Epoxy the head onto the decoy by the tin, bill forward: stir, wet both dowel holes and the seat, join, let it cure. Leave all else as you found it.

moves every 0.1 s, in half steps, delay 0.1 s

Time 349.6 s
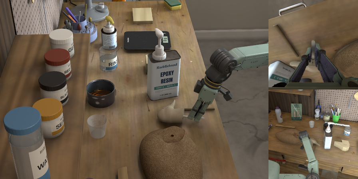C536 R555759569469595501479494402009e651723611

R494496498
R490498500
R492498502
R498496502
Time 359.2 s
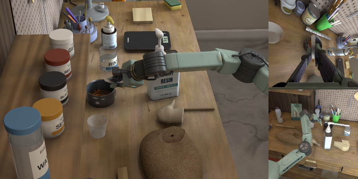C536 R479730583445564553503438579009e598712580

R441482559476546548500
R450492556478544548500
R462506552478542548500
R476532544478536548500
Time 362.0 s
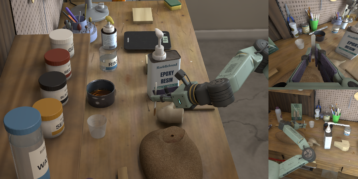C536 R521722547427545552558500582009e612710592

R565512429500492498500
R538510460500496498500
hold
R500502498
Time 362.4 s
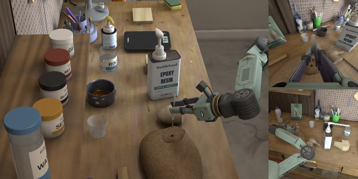C536 R533724535425545548554500584009e611706589

hold
hold
hold
hold
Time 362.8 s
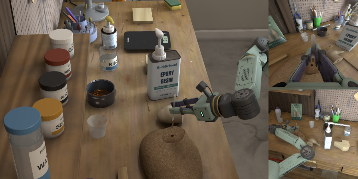C536 R533724535425545548554500584009e611706589

R500516504
R500528508
R500530506
R500524502
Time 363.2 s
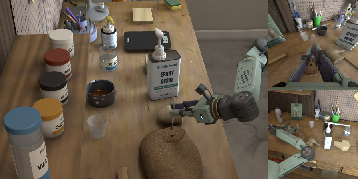C536 R533728536425545548554500584009e611708590

R500516500e502500502
R500510500e506486500
R500506500e508480498
Re510480500
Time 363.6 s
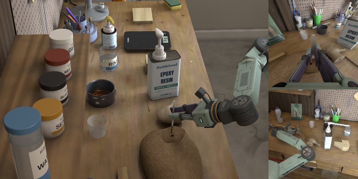C536 R532731536425545548554500584009e611707590

hold
R500500500498500500500
hold
hold
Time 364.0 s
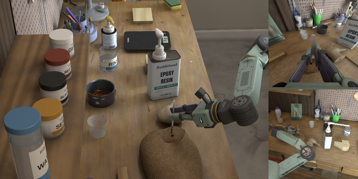C536 R532731536425546548554500584009e613705590

hold
R500502498
R500504494
R492504492
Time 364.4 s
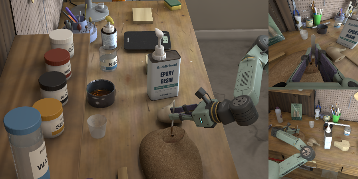C536 R533731536425545548554500584009e613705590

R486504490
R486504484
R494504476
R500504476
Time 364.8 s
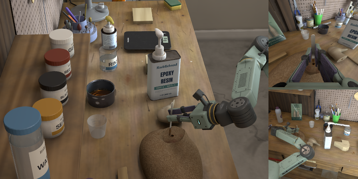C536 R531731533425545548554500584009e610705588

R506504482
R516504492
R524504498
R520504506
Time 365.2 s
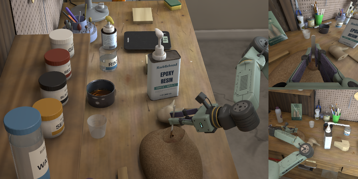C536 R533731530425545548554501584009e608704586

R512504512
R504502520
R498502528
R490504530
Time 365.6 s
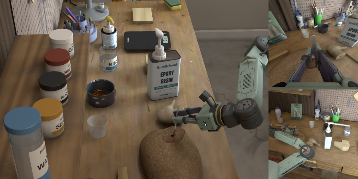C536 R535731532425546547554501584009e611705588

R484504522
R488504514
hold
R498504504
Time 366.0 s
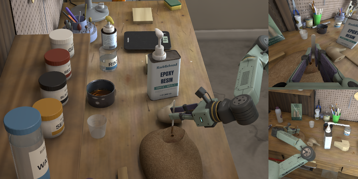C536 R533731536425546548554501584009e613706591

hold
hold
hold
R498502500
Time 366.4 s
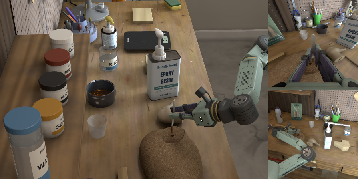C536 R533731537425546548554501584009e613706591

hold
R490502498
R482502496
R482502490
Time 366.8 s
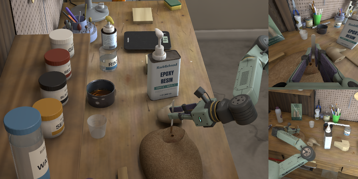C536 R532731536425546548554500584009e613706590

R488502484
R496502474
R498502466
R502502470
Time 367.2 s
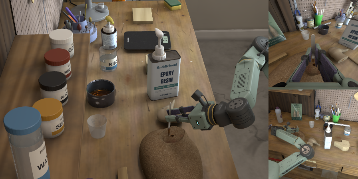C536 R530731532425546548554500584009e609705587

R508502478
R514502488
R520502494
R524502500
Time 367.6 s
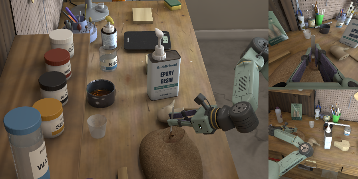C536 R531731528425546548554501584009e607704585

R524502504
R518502510
R510502514
R504502526
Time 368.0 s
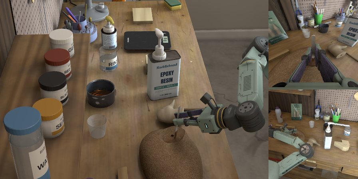C536 R536731529425545547554501584009e609704586

R500502536
R496502532
R490502522
R484502516
